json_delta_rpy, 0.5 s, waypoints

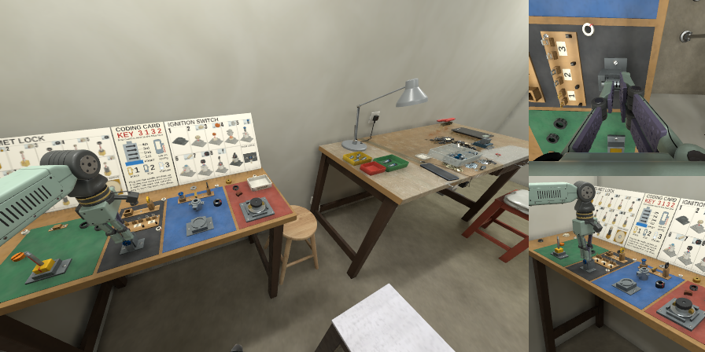R 711 243 68, 1 0 -100, -100 -3 -1, 8. Base. Camera 238 -32 514, 77 -30 -56, -36 -93 0

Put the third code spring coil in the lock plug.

{"arm": {"position": {"x": 16.2, "y": -2.5, "z": 5.5}, "rotation": {"roll": 0.1, "pitch": 0.2, "yaw": -0.3}, "grip": 0.12}, "base": {"forward": 0.0, "left": 0.1, "turn_left": 0.0}}
